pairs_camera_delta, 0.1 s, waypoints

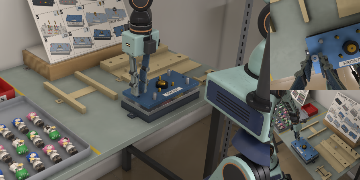R 12 -8 1147, -2 88 48, 74 -31 60, 21. Base. Camera 1436, 2 -88 -48

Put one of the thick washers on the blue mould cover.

position x=+0 y=+5 z=+3 rotation rx=+0.4 ry=-0.5 rz=-0.3 grip=-21 | base forward=+0 left=+0 turn_left=+0.0
